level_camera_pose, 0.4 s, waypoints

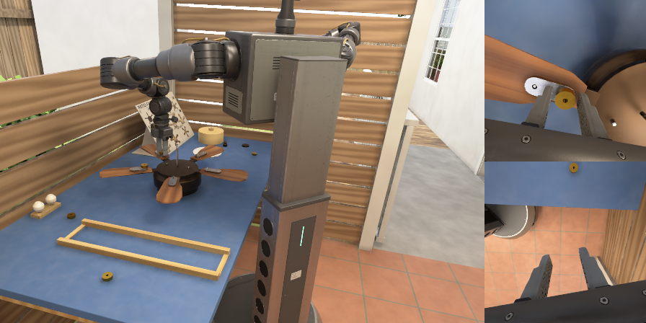R 272 369 1642, 0 100 0, -3 0 100, 40. L -329 552 1381, 0 100 0, 70 0 -71, 37. Base. Camera 1436, 2 39 92, 100 -6 0
R568592660500600500497500600040 L418638595500600500570500429037 B500500500

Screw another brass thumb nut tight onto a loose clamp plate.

L418638595500600500597500524036
